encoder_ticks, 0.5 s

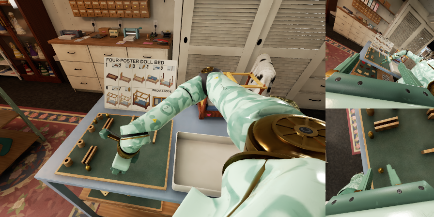R joints 85 51 -104 128 -152 70 34, 425 -142 57, 36 25 -90, 59 -81 0, 40. L joints -3 52 56 111 -80 104 -55, 353 405 368, 49 -86 -14, -78 -51 36, 110. Torso joints 318. Base. Head -48 40. Camera 130 -63 544, 51 -57 -64, -74 -67 0
3017,2625,860,3505,316,2841,2435,40,2012,2636,2680,3314,1132,3230,1427,110,318,0,0,2048,1502,2502

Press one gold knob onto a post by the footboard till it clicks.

2962,2615,852,3471,270,2806,2453,40,2012,2636,2680,3314,1132,3230,1427,110,318,0,0,2048,1502,2502
